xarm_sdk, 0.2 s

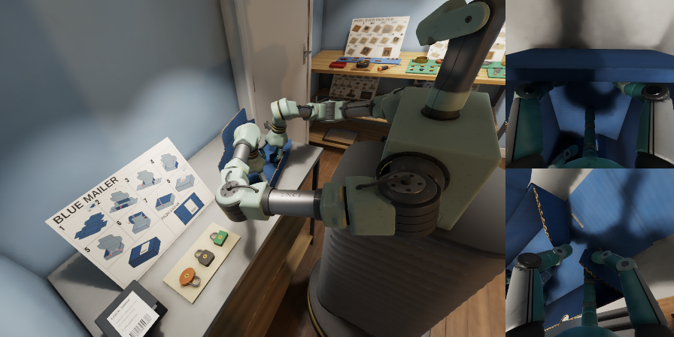R 518 -102 44, 21 4 -98, -84 -49 -21, 25, tips 0 -38 147, 11 6 147, -11 5 146. L 518 47 18, -1 -3 -100, 76 65 -2, 74, tips 0 45 147, 39 -22 147, -39 -22 147. Base. Camera 94 581 677, 48 -59 -65, -84 -53 -13
right.set_servo_cartesian([518.1, -101.6, 44.3, -168.1, -4.1, -60.5])
right.set_gripper_position(151)
right.move_thumb(0.0, -38.0, 146.7)
right.move_index(10.6, 5.7, 146.9)
right.move_middle(-10.6, 5.2, 146.3)
left.set_servo_cartesian([517.5, 46.9, 18.1, -178.8, 1.0, 130.3])
left.set_gripper_position(441)
left.move_thumb(0.0, 44.9, 146.7)
left.move_index(39.0, -22.1, 146.9)
left.move_middle(-39.1, -22.1, 146.7)
base.move(0.0, 0.0, 0.0)

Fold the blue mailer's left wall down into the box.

right.set_servo_cartesian([519.1, -101.6, 43.5, -168.0, -4.2, -60.4])
right.set_gripper_position(187)
right.move_thumb(0.0, -29.5, 144.2)
right.move_index(13.6, 7.7, 141.9)
right.move_middle(-14.1, 8.2, 141.8)
left.set_servo_cartesian([516.5, 47.0, 2.2, -178.5, 2.1, 130.1])
left.set_gripper_position(450)
left.move_thumb(0.0, 45.9, 147.4)
left.move_index(39.0, -24.0, 149.2)
left.move_middle(-38.7, -22.0, 146.7)
base.move(0.1, 0.0, 0.0)
